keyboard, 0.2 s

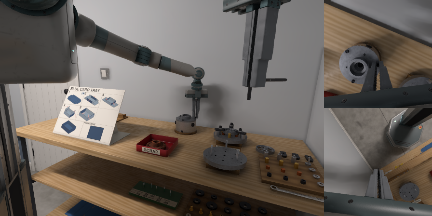R 156 19 317, 0 100 0, -42 0 91, 4. L 208 292 1106, 0 100 0, 100 0 9, 9. Base. Camera 390, 0 21 98, 100 -1 0

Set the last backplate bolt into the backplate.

R> x4 L> a1 e24 x8
